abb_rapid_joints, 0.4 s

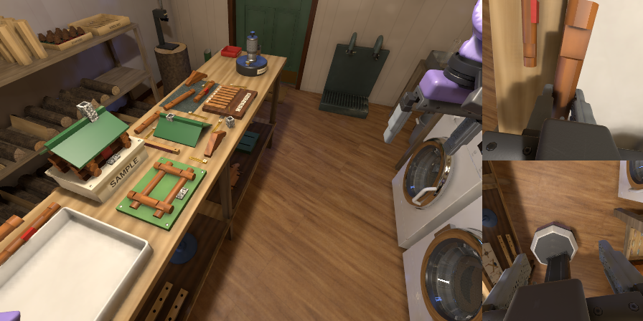R joints 170 20 8 93 8 -95 50, 481 -300 1208, 0 0 -100, -22 -97 0, 94. L joints 146 15 -67 110 50 -56 -91, 249 614 993, 0 0 -100, -27 -96 0, 27. Torso joints 772. Base. Camera 130 8 1488, 68 7 -73, 10 -100 0
T_ROB_R: MoveAbsJ [169.5,19.9,8.0,93.2,7.5,-95.0,50.2], vmax, fine, tool0;
T_ROB_R: g_MoveTo 94.0;
T_ROB_L: MoveAbsJ [145.6,14.9,-66.6,109.8,50.3,-56.3,-90.7], vmax, fine, tool0;
T_ROB_L: g_MoveTo 26.8;
Set_torso [771.9];
Set_base [0.0,0.0,0.0];

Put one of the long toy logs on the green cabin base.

T_ROB_R: MoveAbsJ [169.4,19.9,8.0,93.1,7.5,-95.0,50.2], vmax, fine, tool0;
T_ROB_L: MoveAbsJ [142.1,3.5,-54.9,111.7,54.3,-57.4,-77.6], vmax, fine, tool0;
T_ROB_L: g_MoveTo 17.5;
Set_base [0.2,0.0,0.0];
